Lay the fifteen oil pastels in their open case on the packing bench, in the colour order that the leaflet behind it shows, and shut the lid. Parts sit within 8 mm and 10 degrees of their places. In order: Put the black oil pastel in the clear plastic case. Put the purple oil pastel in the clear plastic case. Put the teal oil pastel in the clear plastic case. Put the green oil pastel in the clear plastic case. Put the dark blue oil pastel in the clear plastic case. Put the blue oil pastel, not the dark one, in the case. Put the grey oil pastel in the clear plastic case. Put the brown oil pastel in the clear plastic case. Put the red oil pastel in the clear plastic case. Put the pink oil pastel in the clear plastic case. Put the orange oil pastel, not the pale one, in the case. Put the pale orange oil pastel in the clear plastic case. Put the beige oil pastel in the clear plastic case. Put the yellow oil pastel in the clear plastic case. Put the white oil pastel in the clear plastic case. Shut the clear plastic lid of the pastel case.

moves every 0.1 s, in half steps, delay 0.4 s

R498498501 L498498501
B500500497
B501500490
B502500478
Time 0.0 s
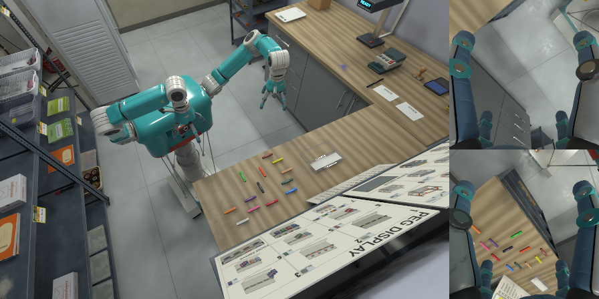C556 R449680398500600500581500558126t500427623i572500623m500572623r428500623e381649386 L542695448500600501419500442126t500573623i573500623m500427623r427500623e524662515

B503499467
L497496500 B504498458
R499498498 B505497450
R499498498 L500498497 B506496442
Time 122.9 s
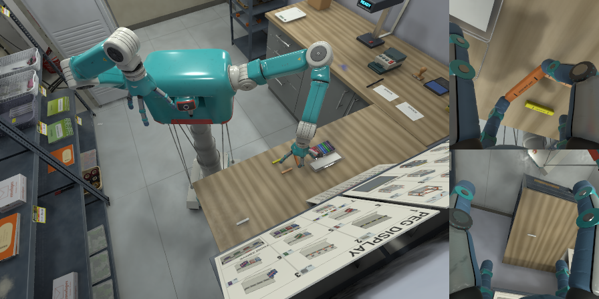C556 R429631385500600500600500494126t500427623i572500623m500572623r428500623e370613408 L573744397501600495518495402056t500535623i583500619m500465623r421500620e578635448

L513500510
L503498503
L500498503500500500500
hold
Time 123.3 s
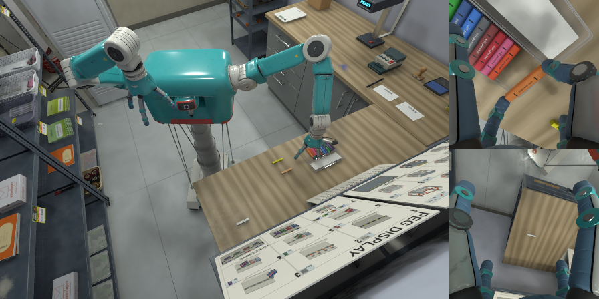C556 R430631385500600500600500494126t500427623i572500623m500572623r428500623e370613408 L588745407503600494539493408056t500535623i583500619m500465623r421500620e577632449

hold
hold
hold
L500498500
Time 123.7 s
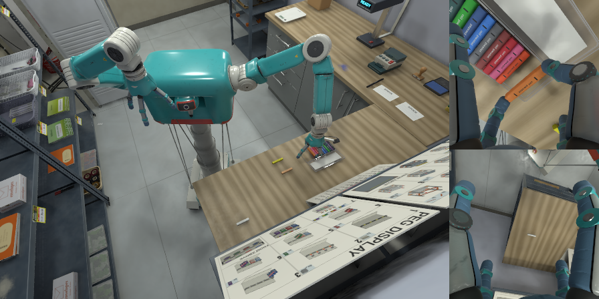C556 R430631385500600500600500494126t500427623i572500623m500572623r428500623e370613408 L589746408503600494540493409056t500535623i583500619m500465623r421500620e577631449

hold
L498498501
hold
L500498500498500501500
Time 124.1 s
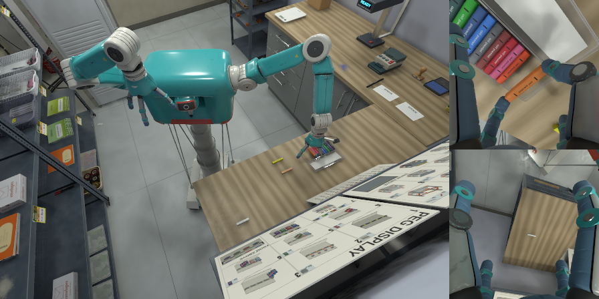C556 R430631385500600500600500494126t500427623i572500623m500572623r428500623e370613408 L589746407503600494540493409056t500535623i583500619m500465623r421500620e577632449

hold
L503500503
L504504507500498500500
L505510506
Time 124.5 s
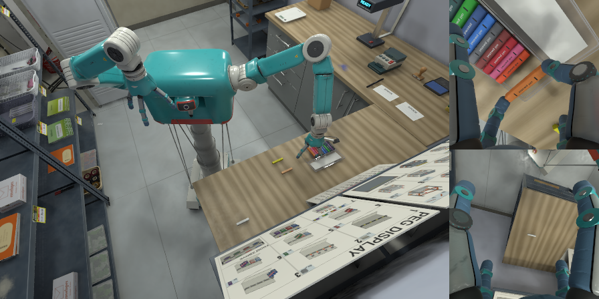C556 R430631385500600500600500494126t500427623i572500623m500572623r428500623e370613408 L589746407503600494540493409056t500535623i583500619m500465623r421500620e577632449

L505516506500498500500
L504518505
L501516504
L500510503
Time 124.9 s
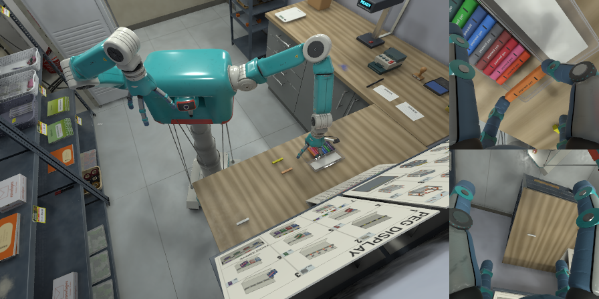C556 R430631385500600500600500494126t500427623i572500623m500572623r428500623e370613408 L589747408503600493541493409056t500535623i583500618m500465623r421500620e578633449

L500504503
L501502504506500501500
L501502502511500504500m500508498
L500500500509500505500t500497499i501500499m500504499
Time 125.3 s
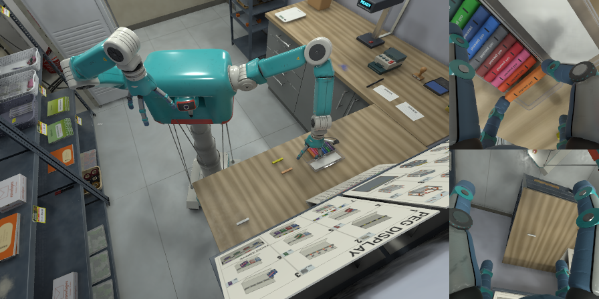C556 R430631385500600500600500494126t500427623i572500623m500572623r428500623e370613408 L590751409503600493541493409056t500535623i584500618m500465623r421500620e579636449

L500498500t500501500i501500500m500499500
Lt500502500m500498500
Lt500503500i501500499m500497500
Lt500503500
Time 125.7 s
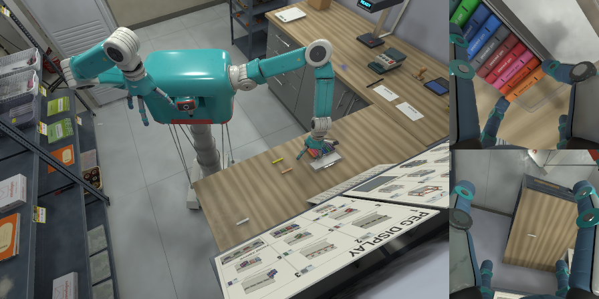C556 R430631385500600500600500494126t500427623i572500623m500572623r428500623e370613408 L590752409501600498541498409056t500535623i584500618m500465623r421500620e581638449

Li501500499r498500499
Lt500502500i507500495m500498500r491500494
L500490500t500503500i510500493m500497500r489500493
L500478500i510500493r489500492
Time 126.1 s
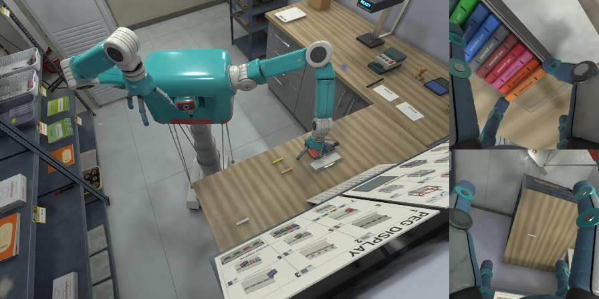C556 R430631385500600500600500494126t500427623i572500623m500572623r428500623e370613408 L590752409500600499541499409061t500537623i583500619m500463623r421500620e581639450

L493472498500510500500i507500494r491500493
L485468491500520500500r493500495
L472470482500536500500i503500497
L463472474500550500500
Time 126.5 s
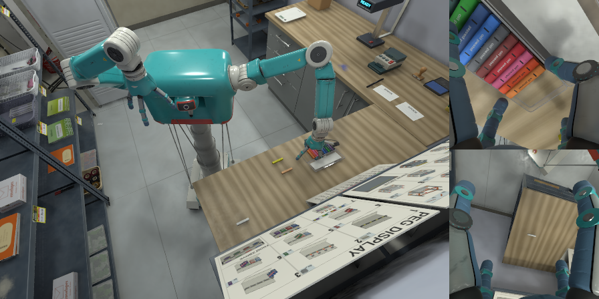C556 R430631385500600500600500494126t500427623i572500623m500572623r428500623e370613408 L590751409500600499541499409066t500540623i590500614m500460623r412500615e580637449

L455478470500560500500i503500497
L453486468500562500500i503500497
L453494468500564500500
L453498468500564500500
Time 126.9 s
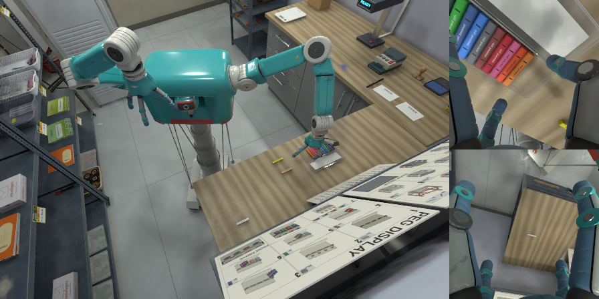C556 R430631385500600500600500494126t500427623i572500623m500572623r428500623e370613408 L586745406500600499522499403068t500541623i593500612m500459623r404500609e578633449

L452500467502564499500
L452502467500564500500
L453506468500564500500
L453510468500562500500
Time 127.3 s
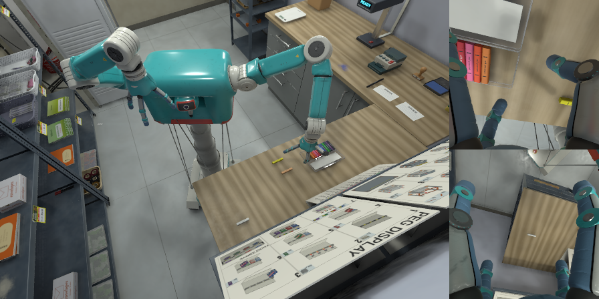C556 R430631385500600500600500494126t500427623i572500623m500572623r428500623e370613408 L576742399500600499475499403068t500541623i592500612m500459623r404500609e580638449

L455510470500560500500
L459508472499556498500
L467506478499544498500
L479504487500528500500
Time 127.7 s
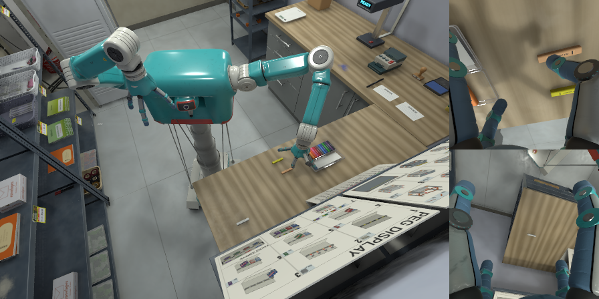C556 R430631385500600500600500494126t500427623i572500623m500572623r428500623e370613408 L566744392500600500433500426068t500541623i592500612m500459623r404500609e587656450

L489502493500514500500
hold
hold
L500496503500500500500
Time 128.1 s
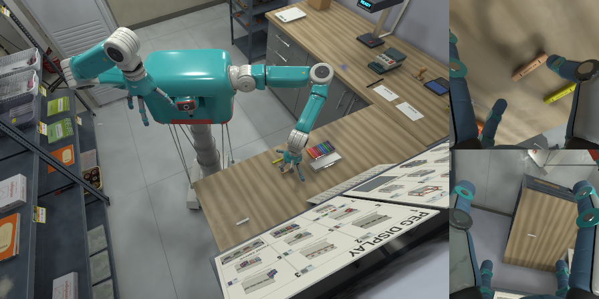C556 R429631385500600500600500494126t500427623i572500623m500572623r428500623e370613408 L557746385500600500410500457068t500541623i592500612m500459623r404500609e588669447

hold
Le501510502
Le501530507
L501500502e500552513
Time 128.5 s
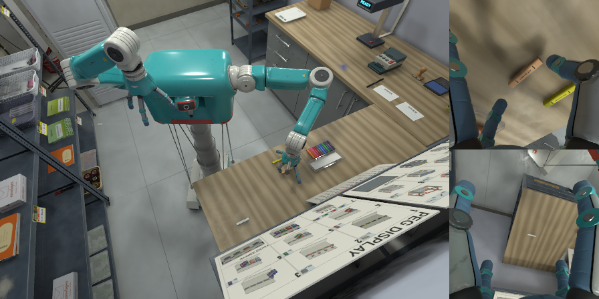C556 R430631385500600500600500494126t500427623i572500623m500572623r428500623e370613408 L557746385500600500409500459068t500541623i592500612m500459623r404500609e588670447

Le498564517
Le494570515
Le489576512
L500498503e486578514
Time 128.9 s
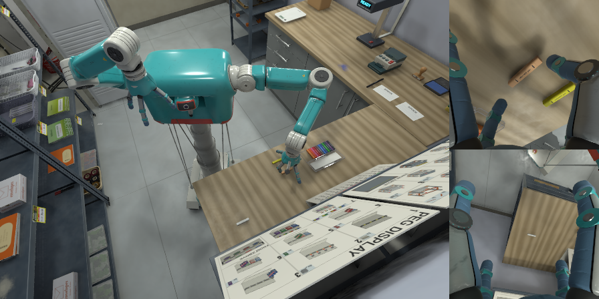C556 R429631385500600500600500494126t500427623i572500623m500572623r428500623e370613408 L557746385500600500409500459068t500541623i592500612m500459623r404500609e588676448

Le479578509
L501498502e474580506
L501498502e470578501
L500500503e469568500
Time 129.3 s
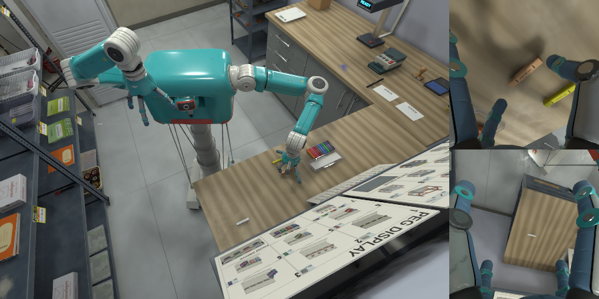C556 R430631385500600500600500494126t500427623i572500623m500572623r428500623e370613408 L557746385500600500409500459068t500541623i592500612m500459623r404500609e586692452

Le480540498
L498498501500500500500
hold
L500496500
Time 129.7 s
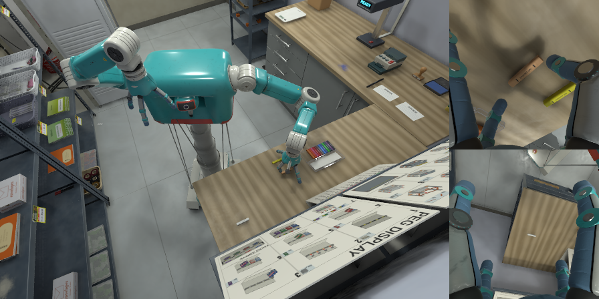C556 R430631385500600500600500494126t500427623i572500623m500572623r428500623e370613408 L557746385500600499409500459068t500541623i592500612m500459623r404500609e580708453

hold
L501502502
L498514501e505488503
L498524501e511478504
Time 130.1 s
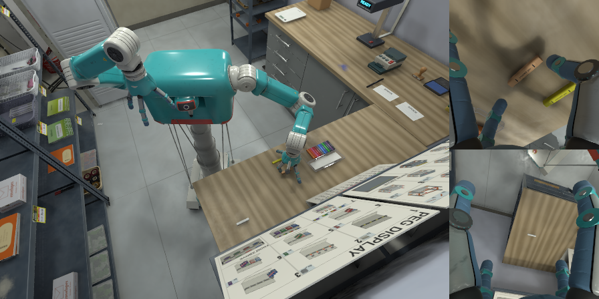C556 R430631385500600500600500494126t500427623i572500623m500572623r428500623e370613408 L557746385500600500409500459068t500541623i592500612m500459623r404500609e579709452

L500528500502500499500e511476501
L501524502t500495500m500505500e508482501
L501514502e504492502
L500506503t500495500e501500502
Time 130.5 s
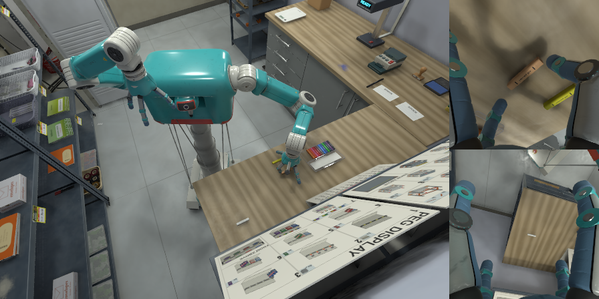C556 R430631385500600500600500494126t500427623i572500623m500572623r428500623e370613408 L557749385500600500409500459068t500541623i592500612m500459623r404500609e581707453

Lt500498500m500502500
L500498500t500496499i503500497m500506499r501500501
L500498500t500494498i501500500m500509498r504500503
Lt500494499i498500502r505500504
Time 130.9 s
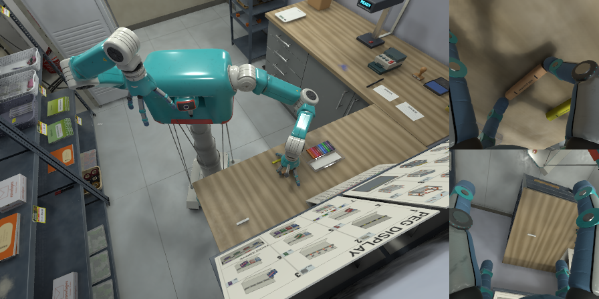C556 R430631385500600500600500494126t500427623i572500623m500572623r428500623e370613408 L557753385501600500409501459060t500537623i592500612m500463623r404500609e582705453

L500494503t500494499i497500502m500508498r505500504
L501480502i496500503r505500504
L504468502501494502500i496500503r505500504
L509464508500484503500i495500503r506500504
L520464515498472501500e517464520
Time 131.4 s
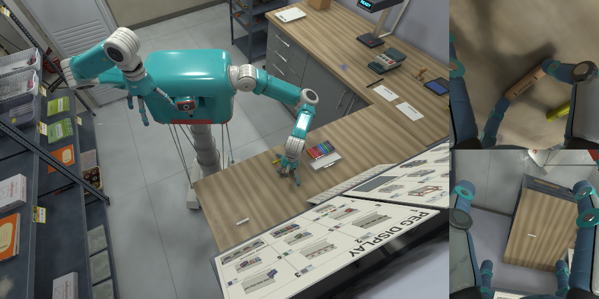C556 R430631385500600500600500494126t500427623i572500623m500572623r428500623e370613408 L557754385501600500409501459056t500535623i591500613m500465623r408500612e582705453

L530466524498456501500e518456532
L538470528498444501500i496500502r503500502e512474540
L541480531498436501500i496500502r504500502
L544488531498436501500
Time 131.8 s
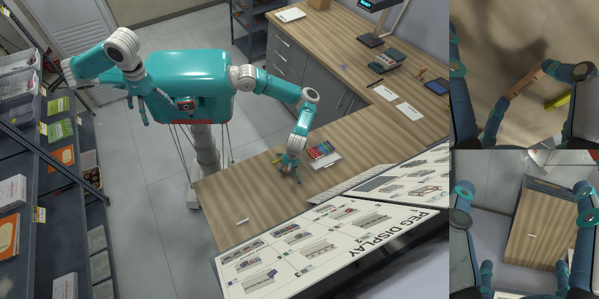C556 R430631385500600500600500494126t500427623i572500623m500572623r428500623e370613408 L559747387499600500414500449056t500535623i585500617m500465623r415500617e584700455

L544494531498436501500i497500502
L542500533498436501500r502500501
L542502533498436501500
L544504534497436500500e486522540
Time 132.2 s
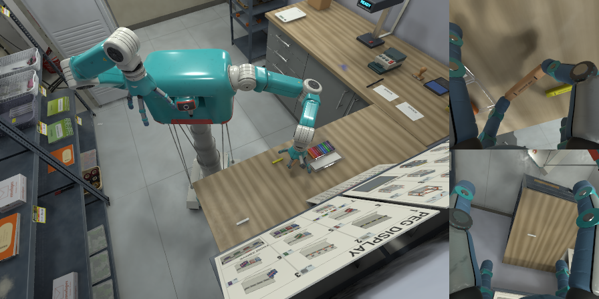C556 R430631385500600500600500494126t500427623i572500623m500572623r428500623e370613408 L566743392499600498440498420056t500535623i581500619m500465623r418500619e585697464

L542504533497436500500
L541504531499438498500
L540506529499440498500
L533506525499450498500
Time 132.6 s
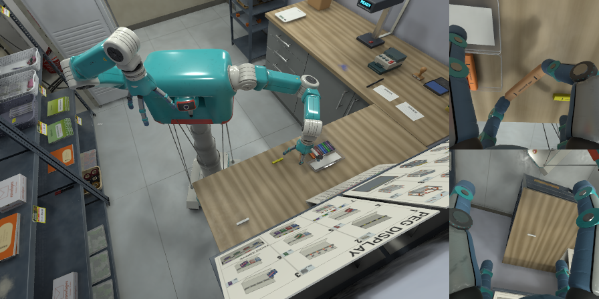C556 R430631385500600500600500494126t500427623i572500623m500572623r428500623e370613408 L576743398499600496484496401056t500535623i579500620m500465623r420500620e583700473

L521502516499466498500
L513500510499480498500
hold
hold
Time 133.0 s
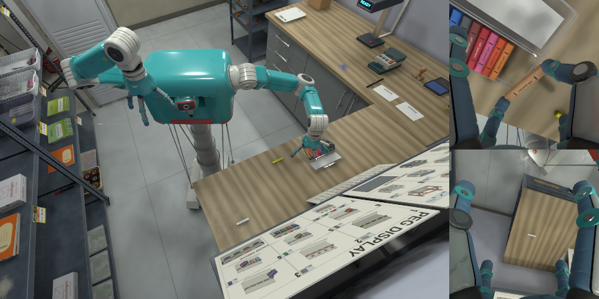C556 R430631385500600500600500494126t500427623i572500623m500572623r428500623e370613408 L585744405502600494530494405056t500535623i579500620m500465623r421500620e581703480

hold
L500512500500502500500
L500526500
L500528500500502500500
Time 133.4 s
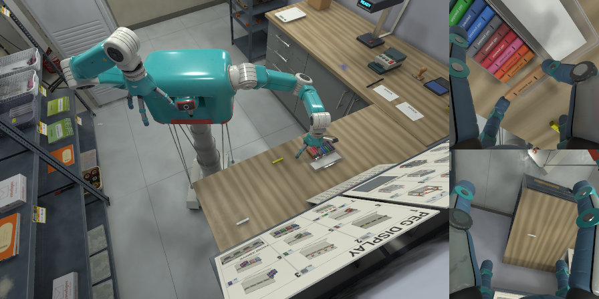C556 R430631385500600500600500494126t500427623i572500623m500572623r428500623e370613408 L587745406503600494542493409056t500535623i579500620m500465623r421500620e580704481

L500520500
L500510503
L501502504501500502500
L501500504505500503500
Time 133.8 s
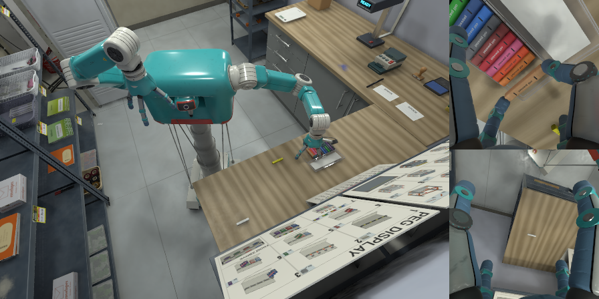C556 R430631385500600500600500494126t500427623i572500623m500572623r428500623e370613408 L587749406503600494541493409056t500535623i579500620m500465623r421500620e580705481

L501500502509500505500t500496499m500506499
L502500499508500504500t500499500m500502500
Lt500501500m500499500
Lt500502500m500498500
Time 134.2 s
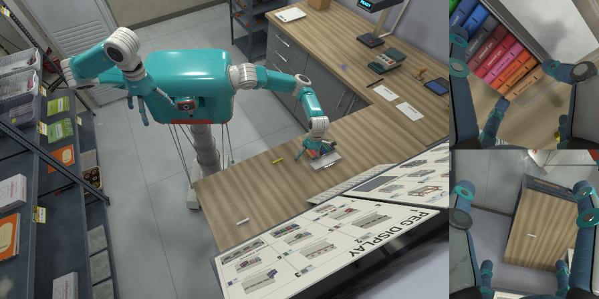C556 R430631385500600500600500494126t500427623i572500623m500572623r428500623e370613408 L587751407502600495540495409056t500535623i579500620m500465623r421500620e580705481

Lt500503500m500497500
Lt500502500m500498500
Li505500497r495500497
L498496501t500503500i511500493m500497500r490500494
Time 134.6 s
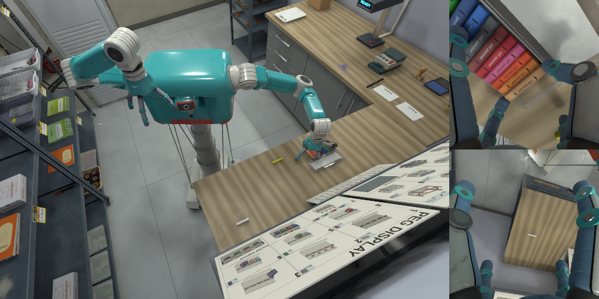C556 R430631385500600500600500494126t500427623i572500623m500572623r428500623e370613408 L587752406500600500540500409058t500536623i579500620m500464623r421500620e580705479

L498488501i511500493r489500493
L497476500500502500500i511500492r490500493e510478500
L490470498500512500500i508500494r492500494e516464500
L479468497500524500500i506500495r494500495
